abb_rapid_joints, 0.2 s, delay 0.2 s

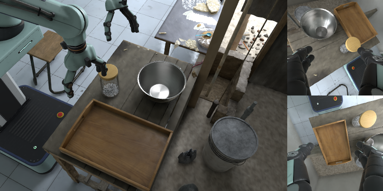R joints -36 48 -10 84 -31 70 -58, 595 40 381, 0 -1 -100, 28 96 -1, 131, tips 0 -78 178, 15 76 179, -15 76 179. L joints 47 24 14 113 13 33 3, 546 419 309, 39 -37 -84, -42 -89 20, 139, tips 0 82 177, 15 -80 178, -15 -80 178. Torso joints 537. Camera 1003 -373 1096, -21 52 -83, 91 42 3
T_ROB_R: MoveAbsJ [-35.5,47.7,-10.3,83.7,-31.2,70.0,-57.8], vmax, fine, tool0;
T_ROB_R: g_MoveTo 131.0;
T_ROB_R: Set_thumb [0.0,-77.9,177.6];
T_ROB_R: Set_index [15.2,75.6,178.7];
T_ROB_R: Set_middle [-15.2,75.6,178.7];
T_ROB_L: MoveAbsJ [47.3,23.6,14.4,113.4,13.4,32.7,2.6], vmax, fine, tool0;
T_ROB_L: g_MoveTo 139.1;
T_ROB_L: Set_thumb [0.0,81.6,176.9];
T_ROB_L: Set_index [15.2,-79.9,177.9];
T_ROB_L: Set_middle [-15.2,-79.9,177.9];
Set_torso [536.8];

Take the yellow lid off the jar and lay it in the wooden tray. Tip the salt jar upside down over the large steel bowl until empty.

T_ROB_R: MoveAbsJ [-40.1,53.6,-10.5,80.8,-28.4,67.8,-46.4], vmax, fine, tool0;
T_ROB_R: g_MoveTo 133.8;
T_ROB_R: Set_thumb [0.0,-79.1,176.5];
T_ROB_R: Set_index [15.2,77.6,177.7];
T_ROB_R: Set_middle [-15.2,77.6,177.7];
T_ROB_L: MoveAbsJ [65.0,33.2,25.8,114.0,28.0,35.6,-31.7], vmax, fine, tool0;
T_ROB_L: g_MoveTo 139.6;
T_ROB_L: Set_thumb [0.0,81.8,176.8];
T_ROB_L: Set_index [15.2,-80.4,177.8];
T_ROB_L: Set_middle [-15.2,-80.4,177.8];
